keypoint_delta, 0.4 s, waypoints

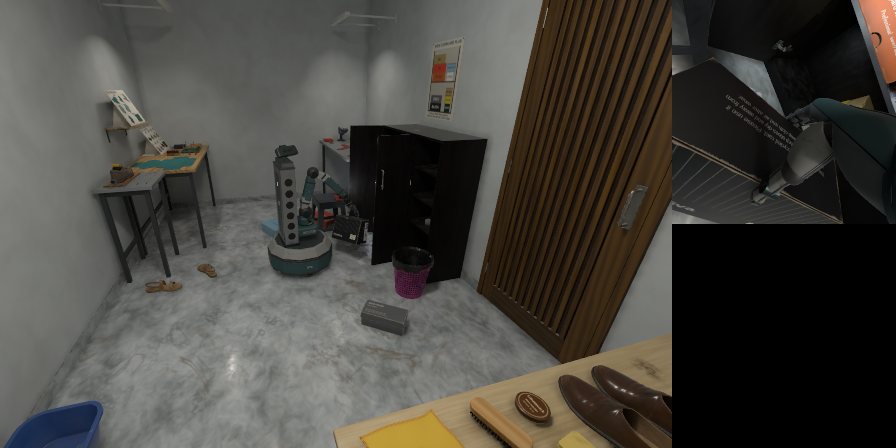R 151 1085 2569, -2 96 -27, 78 19 60, 96, tips 15 -16 121, 21 109 123, 4 107 126. Base. Camera 1460, 0 41 91, 100 0 0

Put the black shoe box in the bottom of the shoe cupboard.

R492506540556489463508495497t497528503i498467506m501476501
